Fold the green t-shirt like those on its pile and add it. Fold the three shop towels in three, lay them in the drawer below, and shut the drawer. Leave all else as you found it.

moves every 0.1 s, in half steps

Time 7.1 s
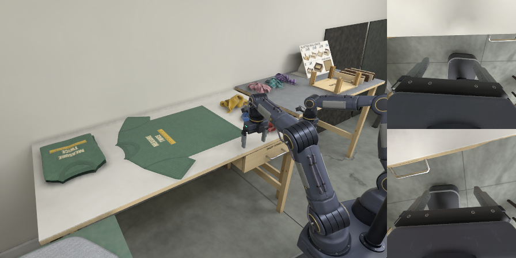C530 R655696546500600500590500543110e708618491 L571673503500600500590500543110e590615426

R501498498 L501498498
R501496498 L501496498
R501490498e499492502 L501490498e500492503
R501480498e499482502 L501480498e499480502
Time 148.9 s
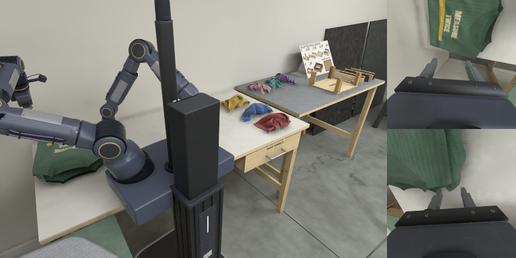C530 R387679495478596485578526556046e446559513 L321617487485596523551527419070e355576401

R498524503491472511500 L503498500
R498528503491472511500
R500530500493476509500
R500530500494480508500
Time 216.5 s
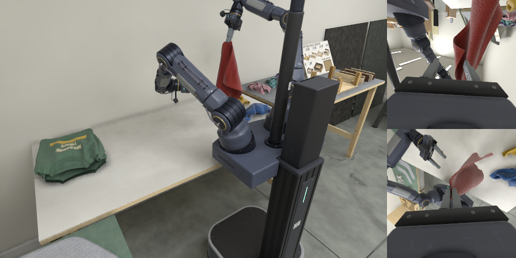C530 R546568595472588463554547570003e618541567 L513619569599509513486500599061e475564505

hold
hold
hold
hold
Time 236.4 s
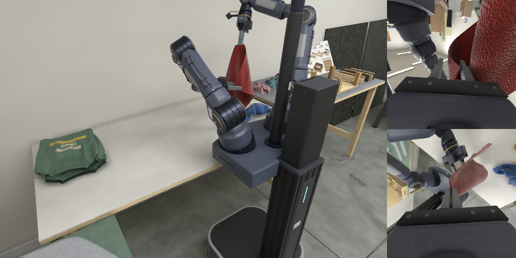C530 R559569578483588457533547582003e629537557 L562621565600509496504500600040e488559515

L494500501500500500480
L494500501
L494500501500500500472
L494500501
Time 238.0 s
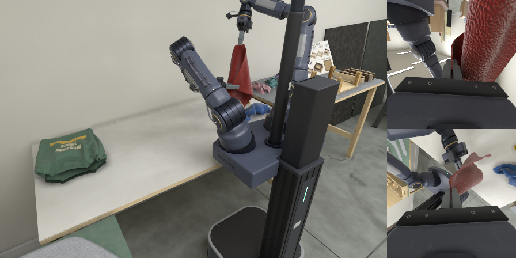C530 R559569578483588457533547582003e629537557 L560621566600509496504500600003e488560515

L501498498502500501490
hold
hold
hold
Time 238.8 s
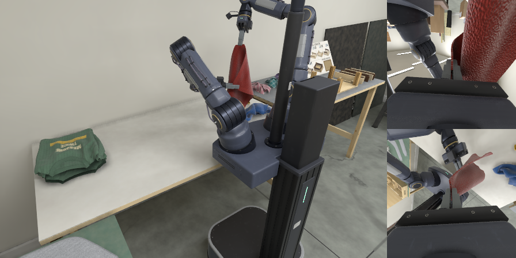C530 R559569578483588457533547582003e629537557 L560621566600509496504500600003e488560515

R501502498497512498500 L487498490498496509500
R501504498496516499500 L481498488499494512500
R501504498496518499500 L480498487500494513500
R501504498497520498500 L479496488499492514500
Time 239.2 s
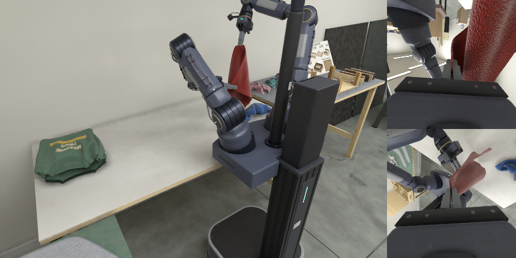C530 R559570578479587456543549576003e631536555 L556621564599517500500501600003e488555510

R501504498495520496500 L479496488498492516500
R503506500492522497500 L475496486499492517500
R502506501492524497500 L474494488499492517500
R501506498494526495500 L475494486498492519500
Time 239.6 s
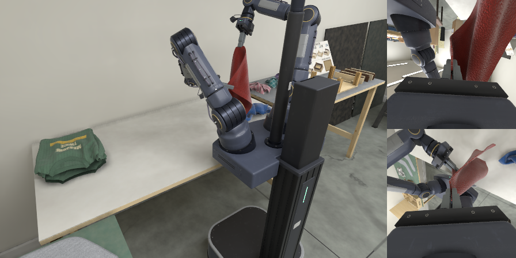C530 R560572579474586456556551566003e632536553 L551620562596529505494502600003e491549502

R501506498494526495500 L473492486498490519500
R503508500492528497500 L473490486498490519500
R502508501492530497500 L473488486497490520500
R502506501494530495500 L471488488498490522500
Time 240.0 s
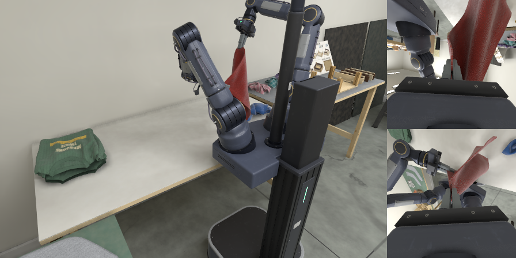C530 R560574579468585457570552550003e635535551 L545618559590543511486502599003e494542492

R502506501494530495500 L471488488498488522500
R500508500491530495500 L471486488498488522500
R501508498491530495500 L471484488497490523500
R502508501492532494500 L471482488499490524500
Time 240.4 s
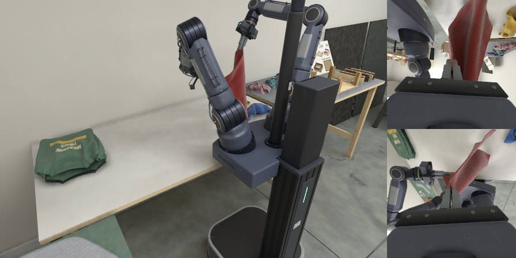C530 R560576580462583460581551530003e637535548 L538615557580557517478501598003e499537482

R502508501494532495500 L473482489499488524500
R502508501491532495500 L472480491497488523500
R503508500491532495500 L475480490497488523500
R502510501491532495500 L473478492499488524500
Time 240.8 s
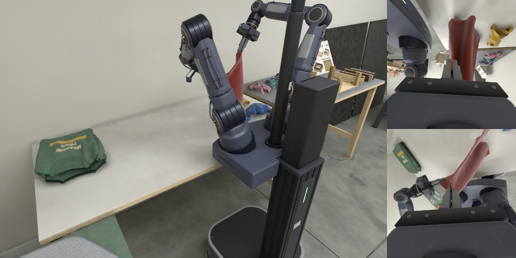C530 R560577580457583464587549509003e639534544 L533612555569569522471499596003e503535472

R502510501492532494500 L476476492499488524500
R502508501492532494500 L477476494497488523500
R502508501492532497500 L477476494497488523500
R502508501492534497500 L477476494499488524500
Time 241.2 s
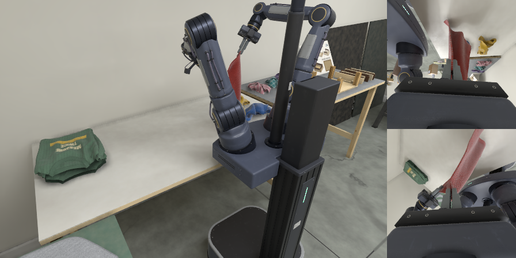C530 R560580581452583471588545482003e641534541 L527607553551582526462495592003e506533465

R503508500492532494500 L479474494500488523500
R503508500492530494500 L481474495498488522500
R502508501492530497500 L481476498498490522500
R502506501492530497500 L484474498498490522500
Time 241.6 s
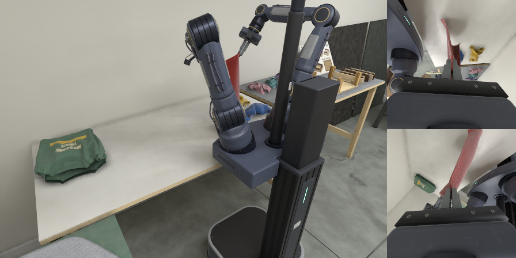C530 R560582582449583478582540460003e643534537 L522601553535589528456489589003e508533460

R501506498492528497500 L487474497498490522500
R501506498494528495500 L487472500498490522500
R503508500494528495500 L487474500498490519500
R502506501492526497500 L488476499498490519500
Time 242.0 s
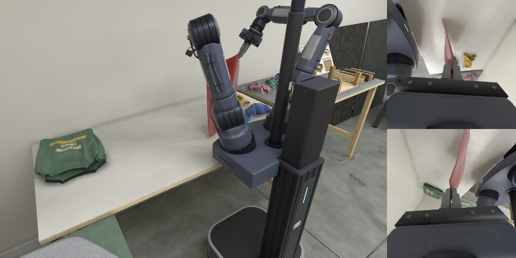C530 R560584582448584485573535441003e645534534 L519596553518594528452483586003e509533458

R502506501492524497500 L490476500498492519500
R501506498495522496500 L492476501499492517500
R501504498495522496500 L493478502501492516500
R501504498495520496500 L494478501499492514500
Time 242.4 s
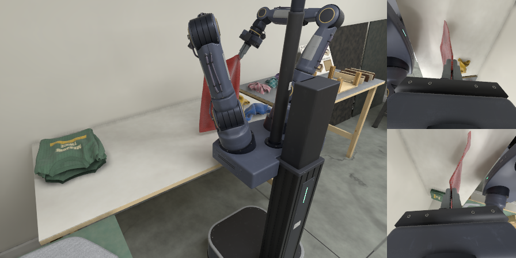C530 R560585583448585490563530428003e646534533 L517591554504596528449478583003e509533459

R502506501494518498500 L496480502499492514500
R502504501494518498500 L496482502500494513500
R501502498497516498500 L496484502500496510500
L498490499
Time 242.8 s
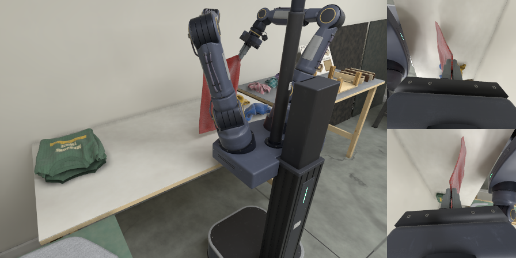C530 R560586583448585493553526419003e646534532 L516587554494596527448474581003e509533461

L500496497500498503500
hold
hold
hold
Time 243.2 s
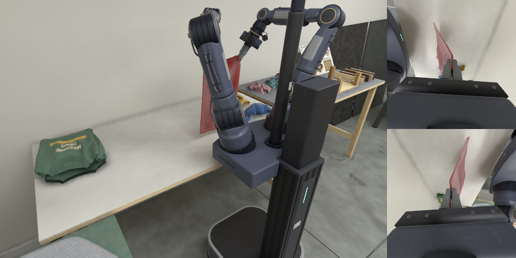C530 R560586583448585494553526419003e646534532 L515586554493596526448474581003e509533461

hold
hold
hold
hold
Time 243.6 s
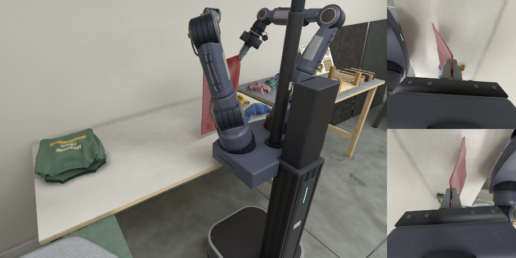C530 R560586583448585494553526419003e646534532 L515586554493596526448474581003e509533461

hold
hold
hold
hold
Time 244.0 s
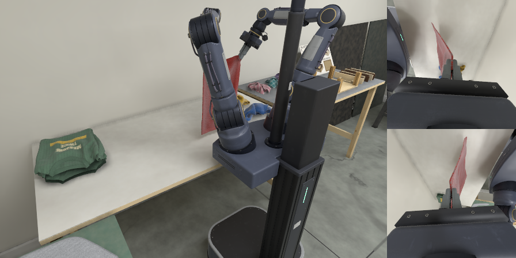C530 R560586583448585494553526419003e646534532 L515586554493596526448474581003e509533461

hold
hold
hold
hold
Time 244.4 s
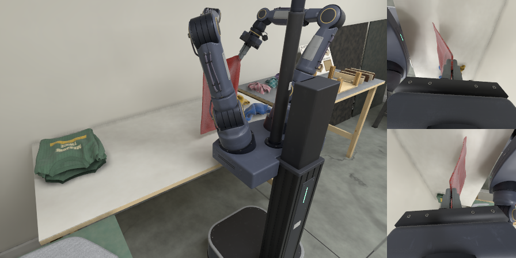C530 R560586583448585494553526419003e646534532 L515586554493596526448474581003e509533461

hold
hold
hold
hold
